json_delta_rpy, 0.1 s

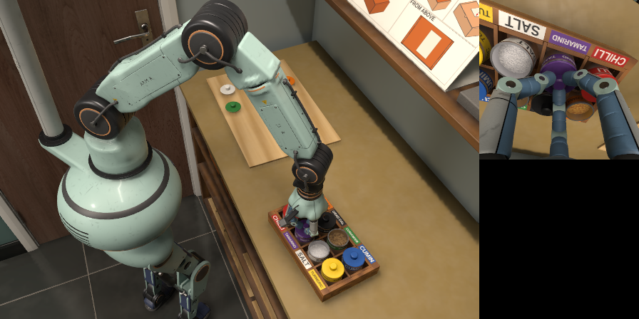R 151 -476 83, 1 -1 -100, 61 79 0, 12, tips 0 -13 145, 11 7 146, -13 8 146. Base. Camera -448 -759 1090, 51 42 -75, 60 -80 -4

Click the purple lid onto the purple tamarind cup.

{"arm": {"position": {"x": -0.1, "y": -0.3, "z": -3.1}, "grip": 0.00}}
